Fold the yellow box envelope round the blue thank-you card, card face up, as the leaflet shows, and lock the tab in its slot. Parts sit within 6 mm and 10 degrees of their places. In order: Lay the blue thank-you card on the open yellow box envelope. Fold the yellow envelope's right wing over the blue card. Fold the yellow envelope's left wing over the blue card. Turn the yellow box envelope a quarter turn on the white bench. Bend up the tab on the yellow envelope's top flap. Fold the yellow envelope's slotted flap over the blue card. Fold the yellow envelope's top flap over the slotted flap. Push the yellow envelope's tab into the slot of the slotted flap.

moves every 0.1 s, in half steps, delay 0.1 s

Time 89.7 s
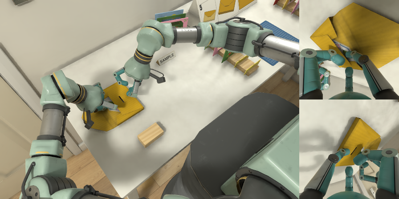C558 R477665362462588472430453447013t500495649i517510608m483510608e569618383 L458669350538588529429548448011t500498645i517491609m483490608e445623264

R502512502t500495502 L512480508
Rt500495502 L524448517t500531511
Rt500495502 L522448516t500527509
Rt500495503 Lt500516505
Rt500495503 Lt500489497
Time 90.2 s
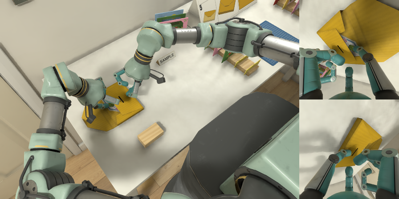C558 R477666362463588472429453447011t500498647i517510608m483510608e569619383 L461662353537589528429547446028t500528656i517491609m483490608e444619267

L504494499t500479494
Lt500479493
Rt500495503 Lt500485494
Lt500490495
L492498490t500494497
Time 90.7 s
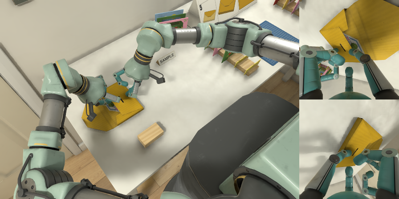C558 R477666362462588472429453447010t500500647i517510608m483510608e569619383 L461662353537589528429547447012t500504649i517491609m483490608e444619267

Rt500495502 L471502471
L447506450
L424508430498500502500
L412512421497500505500
L407518416
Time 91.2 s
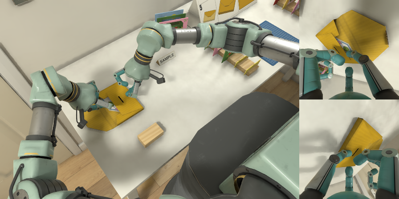C558 R477666362462588472429453447010t500500647i517510608m483510608e569619383 L451663344537589528429546447010t500500647i517491609m483490608e441617257

L419526427
L444532448
L474528475
L499518496498500502500
L512504508
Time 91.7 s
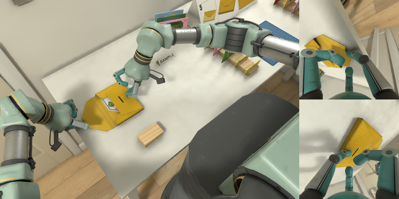C558 R477666362462588472429453447010t500500647i517510608m483510608e569619383 L437670332536589527429545446010t500500647i517491609m483490608e440616250

L519498512
L516496509
L511498506
hold
hold
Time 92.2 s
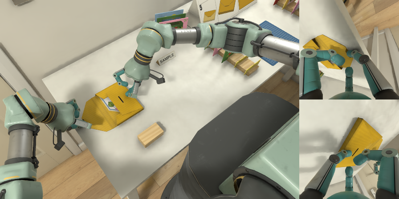C558 R477666362462588472429453447010t500500647i517510608m483510608e569619383 L438670333534590526428543446010t500501647i517491609m483490608e440617250

L507500505
L505502505t500498499
L508502507
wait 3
L507492503500502498500t500498499
L507482503500504498500
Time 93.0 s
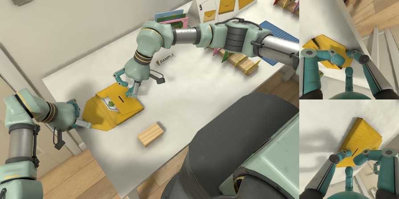C558 R477666362462588472429453447010t500500647i517510608m483510608e569619383 L438670334534590526428543446010t500501647i517491609m483490608e440617251

L507472503t500497499
L509466502
L511462506t500495498
L514460507
L517460511
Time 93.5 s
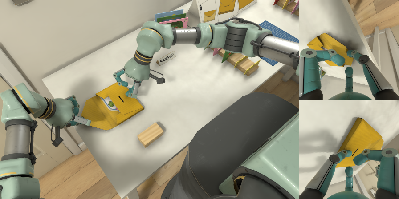C558 R477666362462588472429453447010t500500647i517510608m483510608e569619384 L439664334535590525428544447011t500501648i517491609m483490608e439613252

L519462512
L521464514t500496498
L524468515t500496498
L528468519t500497498
L533470522
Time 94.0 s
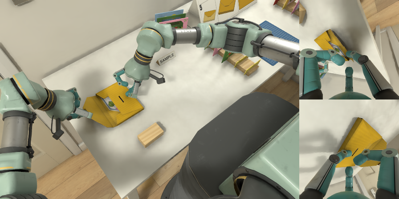C558 R477666362462588472429453447010t500500647i517510608m483510608e569619383 L443656337535590526428544447011t500498646i517491609m483490608e438611254

L536474523t500499499
L536478523t500501500
Rt500495503 L536486523e508510527
L536492525t500503501
L536504525t500503502
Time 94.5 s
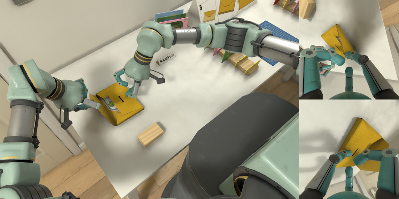C558 R477666362462588472429453447010t500500647i517510608m483510608e569619383 L450651342536590526428544447012t500496644i517491609m483490608e439611259

L536512525
L526512517t500503502
Rt500495502 L514504509
hold
hold
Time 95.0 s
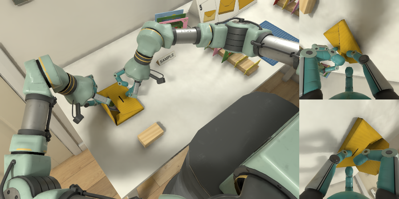C558 R477667362462588472429453447010t500500647i517510608m483510608e569619383 L455653346536590525428544447010t500501647i517491609m483490608e441613262

hold
hold
L519504510
L534510524t500499500
L541520530
R502502498 L536524527
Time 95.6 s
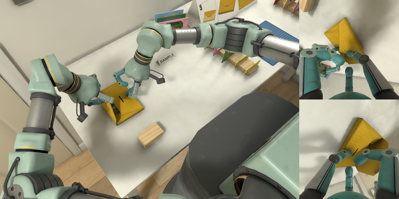C558 R477667362462588472429453447010t500500646i517510608m483510608e569619383 L460655349536590525428544447010t500500647i517491609m483490608e442615265

L526528519
Rt500495503 L521530512
L514528507
L509524504
L504520501
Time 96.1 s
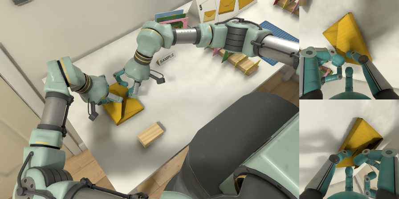C558 R477667362462588472429453447010t500500646i517510608m483510608e569619383 L464661352536590525428544447011t500499646i517491609m483490608e444619267

L500516498t500502501
L500510498
Lt500503501
hold
hold
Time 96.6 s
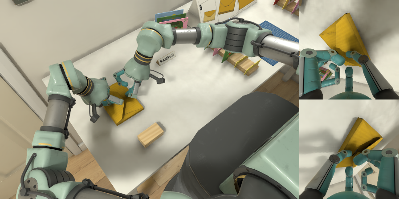C558 R477667362462588472429453447010t500500646i517510608m483510608e569619383 L463664352536590526428544447010t500499646i517491609m483490608e445620267

R506502501 L502500500t500503502
R509502504 L502502500t500503502
Lt500503502
hold
hold
R504502499t500493504
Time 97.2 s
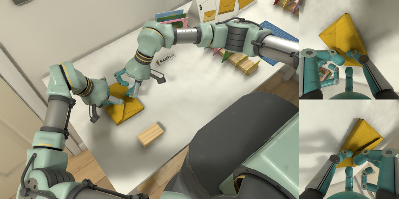C558 R478667363462588472430453447011t500502646i517510608m483510608e570619384 L463664352536590526428544447010t500500647i517491609m483490608e445620267

hold
Rt500492504
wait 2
R504502501t500491504 L502496500
R507502503 L502494500
hold
Rt500491504
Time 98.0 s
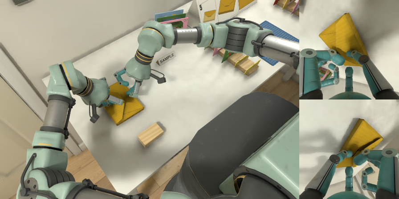C558 R478667363462588472430453447011t500501646i517510608m483510608e570619384 L463664352536590526428544447010t500500647i517491609m483490608e445620267

R504502499t500491504
hold
hold
L503500497
L503504497
L503506497t500501500
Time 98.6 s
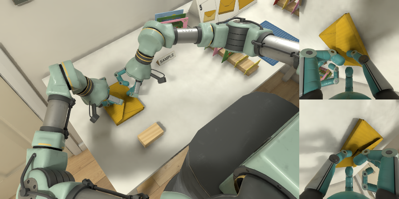C558 R478667363462588472430453447010t500500646i517510608m483510608e570619384 L463664352536590526428544447010t500500647i517491609m483490608e445620267

hold
R502502498 L504502499
Lt500502501
R499502496
Rt500492504
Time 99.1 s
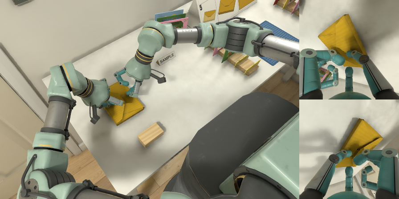C558 R478666363462588472429453447010t500500646i517510608m483510608e570619384 L463665352536590526428544447010t500500646i517491609m483490608e445621266

L502500500
hold
Rt500493504
L502500500
hold
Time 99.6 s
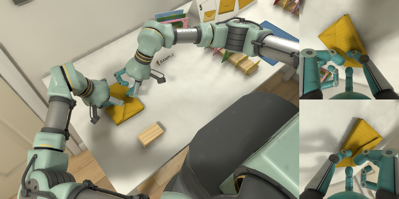C558 R477666362462588472429453447010t500499647i517510608m483510608e570619384 L464665352536590526428544447010t500500646i517491609m483490608e445621267

hold
Rt500494503
hold
L502500500
L502502502
L504504501
R502502500 L504504501
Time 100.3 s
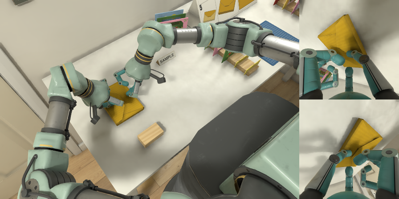C558 R477666362462588472429453447010t500500647i517510608m483510608e570619384 L463666352536590526428544447010t500500646i517491609m483490608e445621267

R502496500 L504506501t500501502
R502490500 Lt500502502
R502488500t500495503 L506504501
R504490499t500496502
Rt500498501 Lt500505503
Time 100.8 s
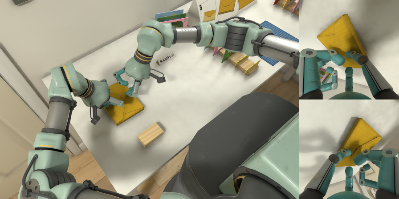C558 R477665362463588472429453447012t500496649i517510608m483510608e570618384 L463666352536590526428544447012t500497646i517491609m483490608e445621267

Lt500506503
Rt500501500
Rt500504498 Lt500507503
hold
R502496500t500503498 L504502499t500507504
R502486500t500502499 L502492500t500507504
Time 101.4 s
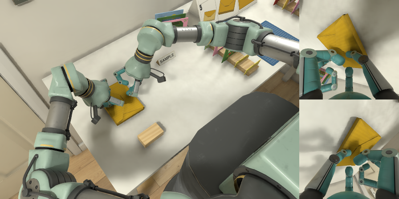C558 R478665362463588472429453447011t500499648i517510608m483510608e570618384 L464666352536590526428544447011t500498646i517491609m483490608e445622267

R507472503 L499478496
R524448515 L482454483t500507503
R543430530 L462430467
R557418539 L446416458t500497498
R562420542 L443418455t500495497
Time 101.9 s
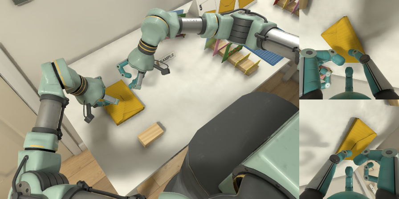C558 R483654367462588472429453447010t500500647i517510608m483510608e575612389 L458656348536590526428544447013t500505649i517491609m483490608e442615263

R555432537e541468528 L451430461t500495498
R543448530 L463446469
R526468517 L480468482
hold
hold
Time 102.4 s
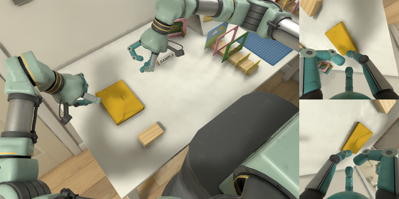C558 R492644373462588472429453447010t500500647i517510608m483510608e583606394 L450646342536590526428544447010t500500647i517491609m483490608e438608258

hold
hold
hold
hold
hold
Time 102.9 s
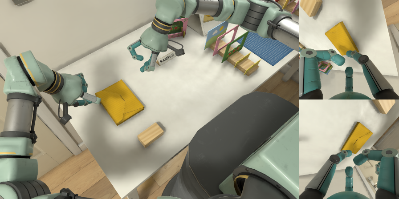C558 R492644373463588472429453447010t500500647i517510608m483510608e583606394 L450646342536590525428544447010t500500647i517491609m483490608e438608258

L502496500
hold
hold
hold
hold
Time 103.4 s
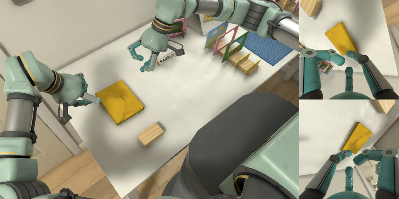C558 R492644373463588472429453447010t500500647i517510608m483510608e583606394 L450646342536590525428544447010t500500647i517491609m483490608e438608258

done
